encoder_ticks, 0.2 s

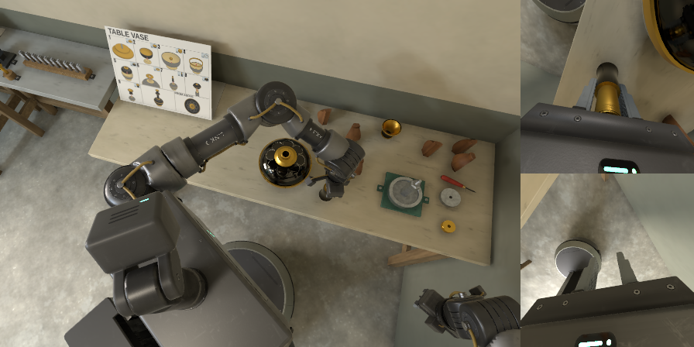R joints 114 62 -121 122 -77 5 143, 416 -415 182, 0 0 -100, 7 -100 0, 34. L joints 93 -4 -118 79 -63 9 131, 525 6 73, 0 0 -100, 69 72 0, 38. Torso joints 746. Base. Camera 161 -105 1098, 21 29 -93, 73 -68 -5
3349,2753,673,3434,1175,2102,3679,34,3112,1999,702,2943,1337,2148,3535,38,746,0,0,2048

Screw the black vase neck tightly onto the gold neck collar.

3349,2753,673,3435,1175,2102,3680,34,3123,2004,710,2955,1329,2152,3539,28,746,0,0,2048
